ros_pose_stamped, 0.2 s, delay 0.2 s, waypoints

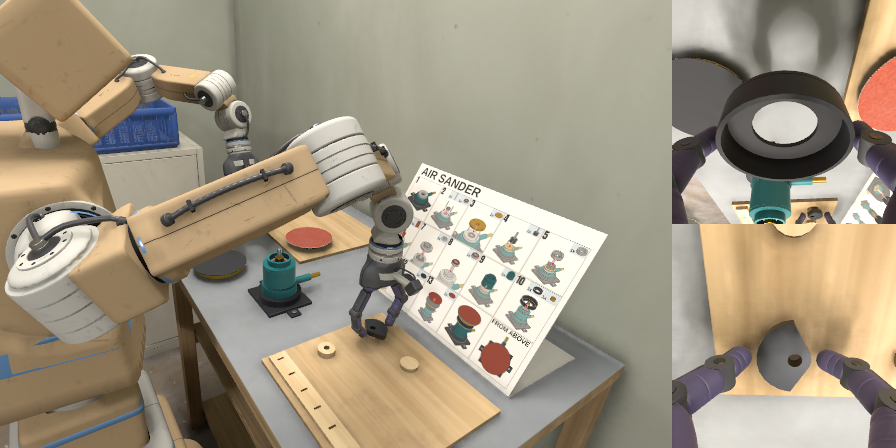R 486 -245 32, -1 0 -100, -100 2 1, 47, tips 0 -32 146, 0 32 147. L 422 180 111, 1 -34 -94, 100 -1 1, 88, tips 0 54 146, 0 -51 147. Base. Camera 39 -721 524, 53 74 -41, 83 -56 5
right_pose: {position: {x: 0.4862, y: -0.2449, z: 0.0316}, orientation: {x: 0.702, y: -0.713, z: -0.004, w: 0.001}}
right_gripper: {position: 0.0473}
right_thumb: {thumb_x: 0.0000, thumb_y: -0.0321, thumb_z: 0.1457}
right_index: {index_x: 0.0000, index_y: 0.0318, index_z: 0.1465}
left_pose: {position: {x: 0.4217, y: 0.1801, z: 0.1110}, orientation: {x: 0.699, y: 0.693, z: -0.121, w: 0.126}}
left_gripper: {position: 0.0882}
left_thumb: {thumb_x: 0.0000, thumb_y: 0.0535, thumb_z: 0.1463}
left_index: {index_x: 0.0000, index_y: -0.0513, index_z: 0.1468}
base: {forward: 0.0000, left: 0.0000, turn_left: 0.000}

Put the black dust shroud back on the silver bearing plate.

right_pose: {position: {x: 0.4861, y: -0.2446, z: 0.0319}, orientation: {x: 0.700, y: -0.714, z: -0.002, w: -0.001}}
right_thumb: {thumb_x: 0.0000, thumb_y: -0.0323, thumb_z: 0.1458}
right_index: {index_x: 0.0000, index_y: 0.0324, index_z: 0.1464}
left_pose: {position: {x: 0.4013, y: 0.0505, z: 0.1585}, orientation: {x: 0.700, y: 0.693, z: -0.123, w: 0.124}}
left_gripper: {position: 0.0738}
left_thumb: {thumb_x: 0.0000, thumb_y: 0.0377, thumb_z: 0.1462}
left_index: {index_x: 0.0000, index_y: -0.0291, index_z: 0.1456}
base: {forward: 0.0005, left: 0.0003, turn_left: 0.000}
